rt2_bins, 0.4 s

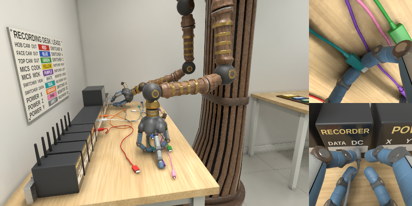R 661 -400 59, 91 -5 -42, -33 -69 -64, 27, tips 0 -23 179, 23 0 179, 0 24 179, -23 0 179. L 435 398 1, 0 0 -100, -100 -7 0, 13, tips 0 16 162, 142 0 161, -1 -16 162, -137 0 165. Base. Camera 535 1170 436, -14 -96 -25, -99 15 -3

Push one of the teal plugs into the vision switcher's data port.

0 128 128 128 128 128 128 219 128 128 128 128 128 128 128 128 128 128 128 128 128 128 132 128 128 128 255 128 128 128 126 127 129 128 128 128 129 128 129 128 128 128
